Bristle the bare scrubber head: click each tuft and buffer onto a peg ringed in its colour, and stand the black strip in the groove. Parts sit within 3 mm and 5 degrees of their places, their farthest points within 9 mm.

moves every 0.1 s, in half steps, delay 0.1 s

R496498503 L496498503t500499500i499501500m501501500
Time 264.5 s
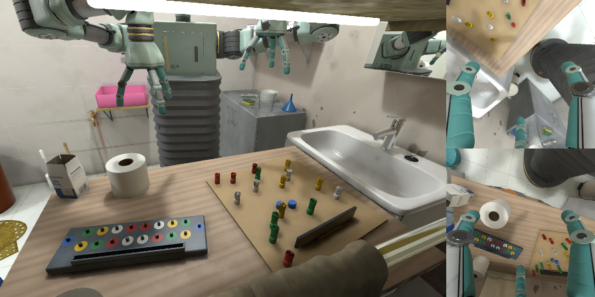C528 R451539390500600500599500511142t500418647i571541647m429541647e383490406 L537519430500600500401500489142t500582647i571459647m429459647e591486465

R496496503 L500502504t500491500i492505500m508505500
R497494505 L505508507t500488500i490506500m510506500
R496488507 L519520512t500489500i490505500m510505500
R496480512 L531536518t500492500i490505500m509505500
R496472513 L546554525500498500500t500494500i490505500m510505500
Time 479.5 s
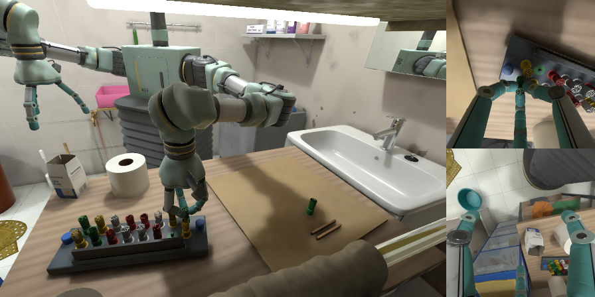C528 R377551392500600500592500461142t500418647i571541647m429541647e324505436 L480586336500600500448500414009t500512645i512494646m490493646e534537381

L499498502t500494497i492505496m508505496
Lt500501500i501500500m499500500
Lt500502500i501499500m498499500
L499494502t500503499i502498499m498499499
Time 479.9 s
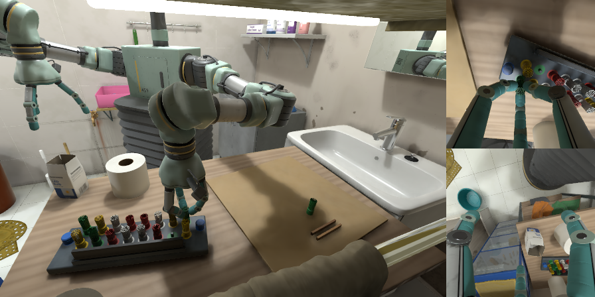C528 R377551392500600500592500461142t500418647i571541647m429541647e324505436 L480586336500600500448499414013t500514646i514493646m488492647e534537381

L499486502m498499499
L503476504t500501500
L517468506i501500500
L539466510t500501501i501500501m498499501
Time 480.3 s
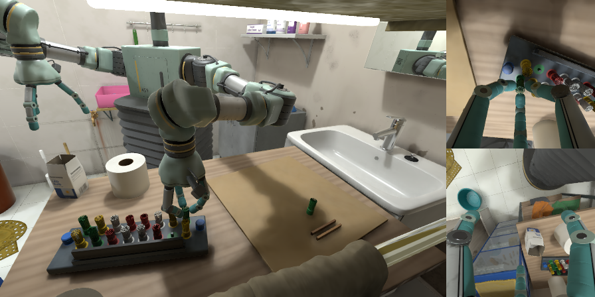C528 R377552392500600500592500461142t500418647i571541647m429541647e324505436 L481584336500600499448499414018t500517645i515492645m486491646e535535381

L571476515t500502501i501499501m498499501
L596486518t500504501i503498501m496498501
L615494521
L619496521
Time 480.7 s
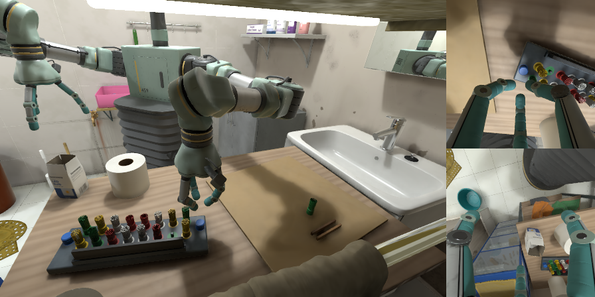C528 R377551392500600500592500461142t500418647i571541647m429541647e324505436 L494580338500600499448499414023t500519647i517490646m483490647e545532389

L621496522m499500500
L621498522
L621498522
L621498522
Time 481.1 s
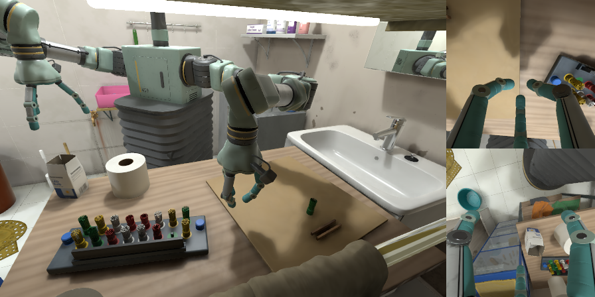C528 R377551392500600500592500461142t500418647i571541647m429541647e324505436 L516580341500600499448499415026t500521647i518490647m482489647e557530401

L621496522
L622496524
L623496522
L618498522
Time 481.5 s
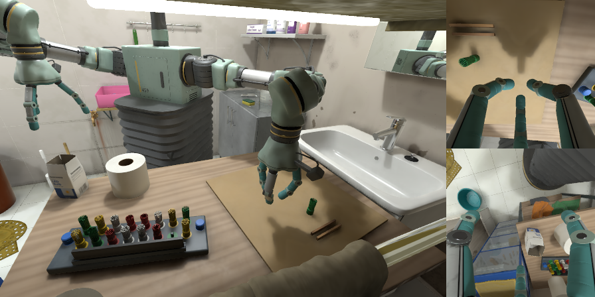C528 R377551392500600500592500461142t500418647i571541647m429541647e324505436 L538580345499600500448499415026t500521647i518490647m482490647e565528412

L605500518
L585504517
L558506513
L536508509
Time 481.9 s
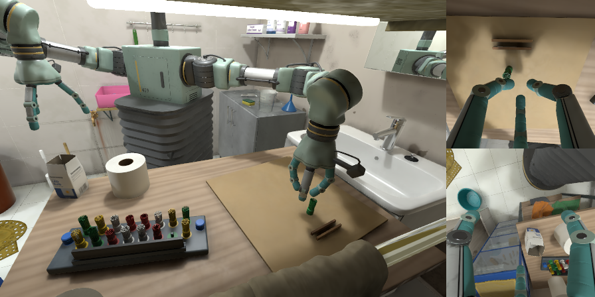C528 R377551392500600500592500461142t500418647i571541647m429541647e324505436 L556581348499600500448499414026t500521647i518490647m482490647e568527418

L515504505
hold
hold
hold
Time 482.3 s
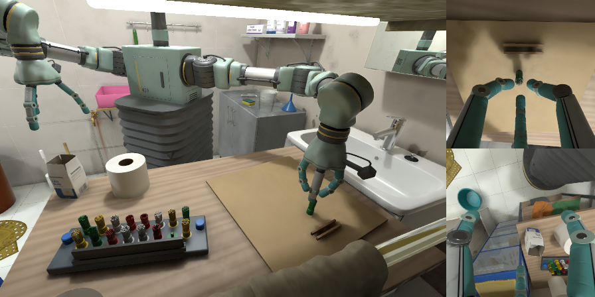C528 R377552392500600500592500461142t500418647i571541647m429541647e324505436 L559582349500600500448500414026t500521647i518490647m482490647e568527419

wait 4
L500500500
L504504500
L505510498
L504516500
L503520499
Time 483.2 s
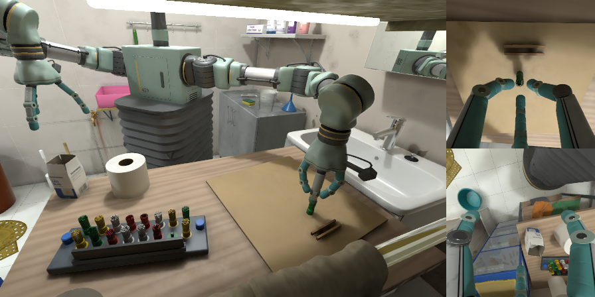C528 R377551392500600500592500461142t500418647i571541647m429541647e324505436 L560584348500600500448500414026t500521647i518490647m482490647e568527419

L502520501
L499516502t500495500i495503500m505503500
L498512504
L498506504t500495500i495503500m505503500
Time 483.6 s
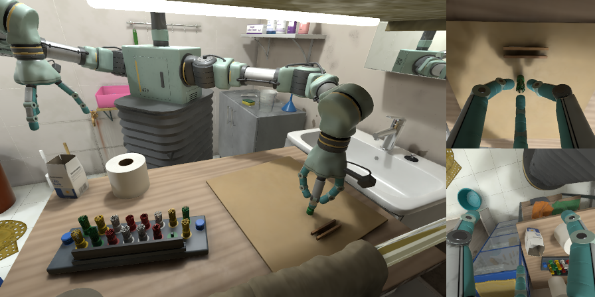C528 R377551392500600500592500461142t500418647i571541647m429541647e324505436 L561588348500600500448500414021t500518647i516491647m484491647e568527419

Lt500495500i495503500m505503500
Lt500495500i495503500m505503500
Lt500496498i494503497m506503497
L499498502t500487492i483510488m517510488
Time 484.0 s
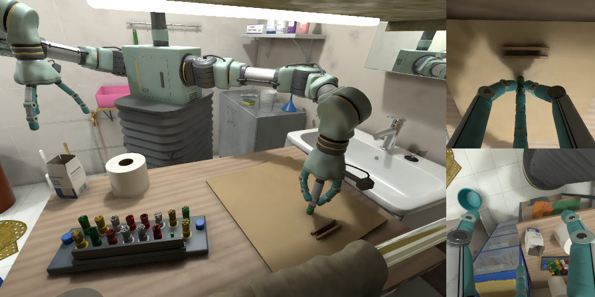C528 R377551392500600500592500461142t500418647i571541647m429541647e324505436 L561588348500600500448500414013t500514648i513493648m487493648e568527419

Lt500478486i473516478m527516478
L499492502t500476485i471517476m530517476
L499482502m529516477
L495464502500498500500
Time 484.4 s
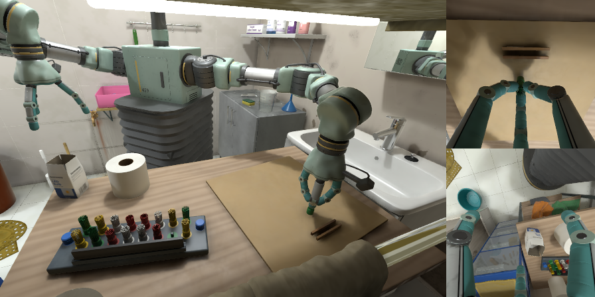C528 R377552392500600500592500461142t500418647i571541647m429541647e324505436 L561588348500600500448500414009t500513646i511494646m489494646e568527419

L488446501500492500500
L469432496500486500500
L443424490500478500500
L414432480501474498500
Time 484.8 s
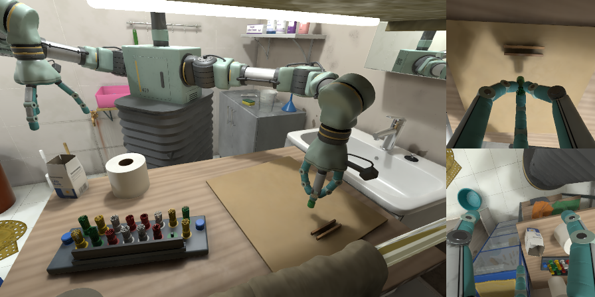C528 R377551392500600500592500461142t500418647i571541647m429541647e324505436 L558579347500600499453499412009t500513646i511494646m489494646e567527417

L392450476501470498500
L378472471500470500500
L374488471500470500500
L374494471500470500500
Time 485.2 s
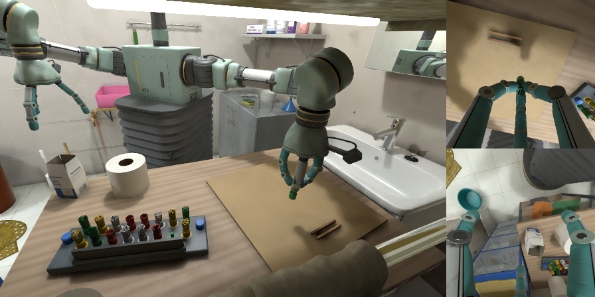C528 R377552392500600500592500461142t500418647i571541647m429541647e324505436 L539571342500600500470500405009t500513646i511494646m489494646e561529406

L373496473500472500500
L374496471499472502500
L373498473499472502500e432506426
L374498471500470500500e424502427
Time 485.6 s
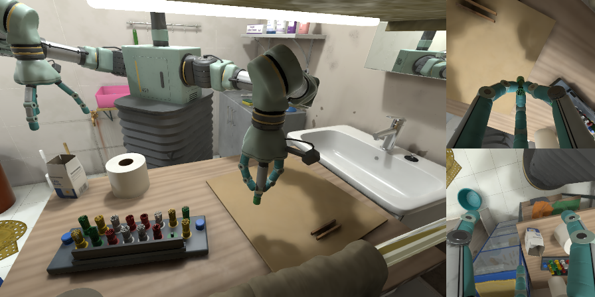C528 R377552392500600500592500461142t500418647i571541647m429541647e324505436 L516571337500600500487500401009t500513646i511494646m489494646e550531393

L374498471500470500500e419496429
L374496471500470500500e415498433
L373496473499470502500e411492436
L383498476499474502500e412492443
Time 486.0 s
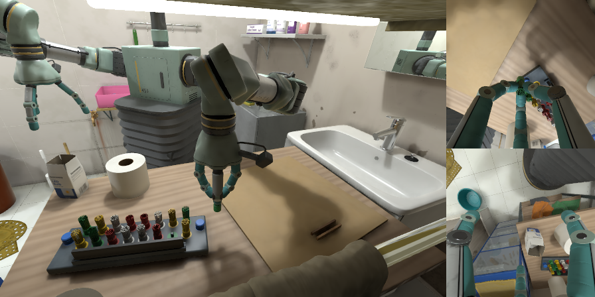C528 R377551392500600500592500461142t500418647i571541647m429541647e324505436 L493571331500600500506500400009t500513646i511494646m489494646e536530381

L400502477499478502500
L423504484500486500500
L449508490
L473508496
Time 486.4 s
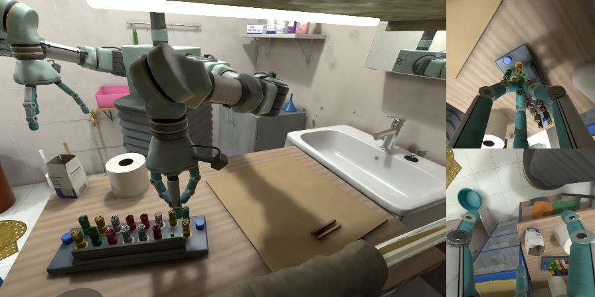C528 R377552392500600500592500461142t500418647i571541647m429541647e324505436 L476572327500600500518500402009t500513646i511494646m489494646e524530375

hold
hold
hold
Li473517478m529515477
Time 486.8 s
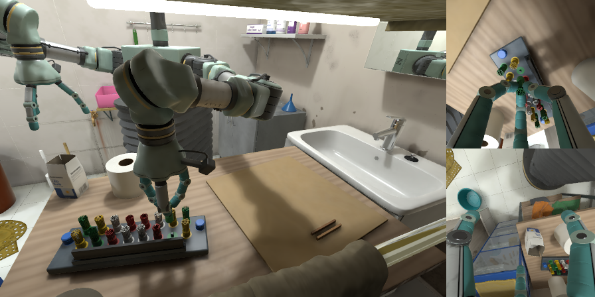C528 R377551392500600500592500461142t500418647i571541647m429541647e324505436 L474573326500600500519500402009t500513646i511494646m489494646e523530374

L498496504
hold
hold
hold
hold
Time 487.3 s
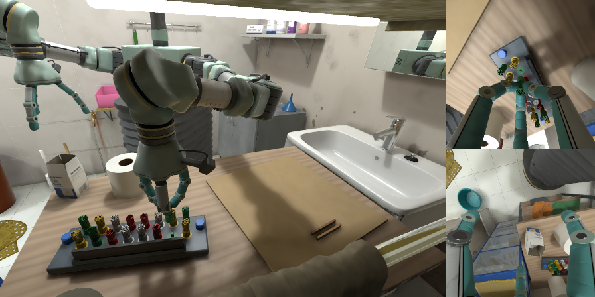C528 R377551392500600500592500461142t500418647i571541647m429541647e324505436 L474573326500600500518500402009t500513646i511494646m489494646e523530374

L501506503
L503518504
L503530504
L501536503
L499534502
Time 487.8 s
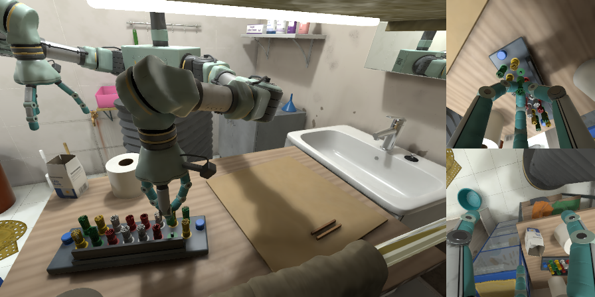C528 R377551392500600500592500461142t500418647i571541647m429541647e324505436 L474577326500600500519500402009t500513646i511494646m489494646e524533375

L498530504
L498522504
L498518504
L499516502
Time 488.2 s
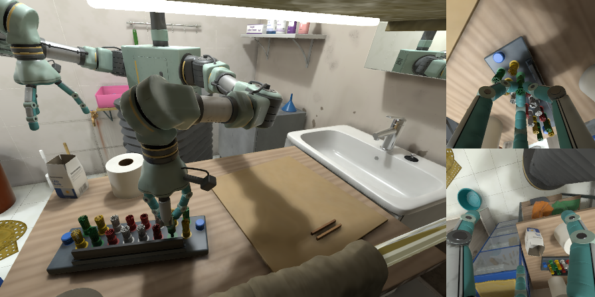C528 R377552392500600500592500461142t500418647i571541647m429541647e324505436 L474583326500600500519500402009t500513646i511494646m489494646e524536375

L499516502
L498518504
L498516504
L498510504
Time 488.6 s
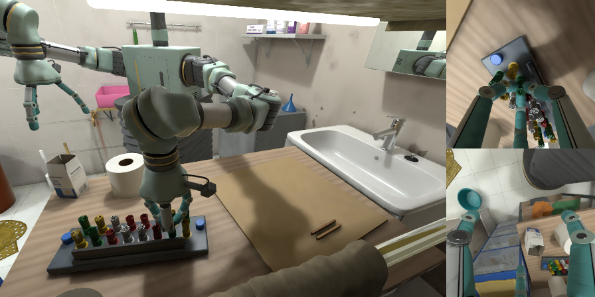C528 R377551392500600500592500461142t500418647i571541647m429541647e324505436 L474586326500600500518500402009t500513646i511494646m489494646e524538375

hold
hold
L501516503
L501522503
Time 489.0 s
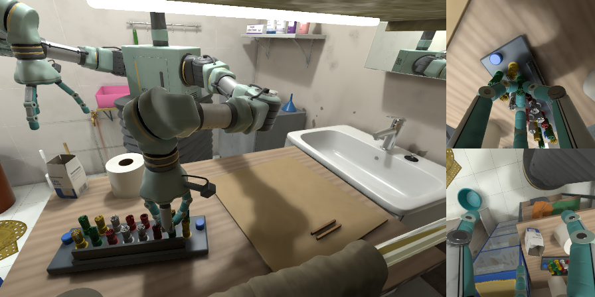C528 R377551392500600500592500461142t500418647i571541647m429541647e324505436 L474586326500600500518500402009t500512646i511494646m489494646e524538375

L501528503
L501532503i471516478m528516478
L501534503
hold
